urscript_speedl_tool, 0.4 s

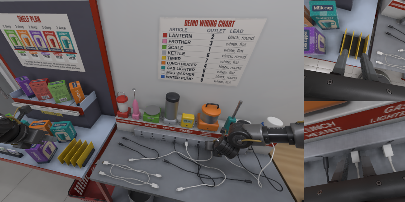R 341 651 440, 12 83 54, 98 -1 -20, 27. L -429 447 346, 10 86 51, 98 0 -19, 30. Base. Head -3 36. Camera 694, 0 59 81, 100 0 0

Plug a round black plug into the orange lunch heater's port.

speedl(in_tool([0.000, 0.001, -0.036, 0.00, 0.00, 0.00]), a=5) # right
rq_move(193) # right
speedl(in_tool([0.000, 0.000, 0.000, 0.00, 0.00, 0.00]), a=5) # left
rq_move(186) # left
set_base([0.000, 0.000, 0.000])
set_head([0.00, 0.00])
